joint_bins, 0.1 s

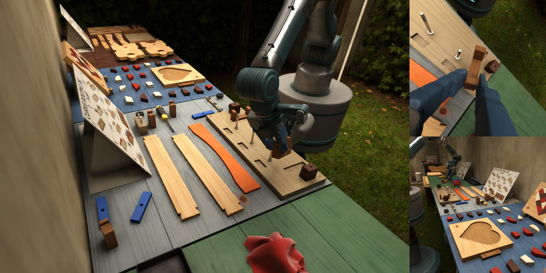R joints -7 45 83 15 79 -5, 551 127 147, -46 20 -87, -4 97 25, 23. Torso joints 173. Base. Camera 1156 344 597, -62 -53 -58, -66 75 3

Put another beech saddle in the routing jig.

127 131 134 132 128 150 0 128 128 128 128
